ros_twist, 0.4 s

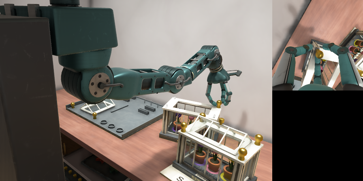R 725 -152 182, -5 -29 -96, -100 -2 6, 36, tips 0 -25 152, 22 13 153, -25 14 153. Base. Camera -274 -434 573, 74 58 -34, 62 -78 2

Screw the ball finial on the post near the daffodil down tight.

twist: {linear: {x: -0.015, y: 0.012, z: 0.003}, angular: {x: 0.03, y: 0.24, z: 0.37}}
gripper: {position: 0.032}
thumb: {thumb_x: 0.000, thumb_y: 0.000, thumb_z: 0.000}
index: {index_x: 0.000, index_y: 0.000, index_z: 0.000}
middle: {middle_x: 0.005, middle_y: -0.003, middle_z: -0.001}
cmd_vel: {linear: {x: 0.000, y: 0.000}, angular: {z: 0.000}}
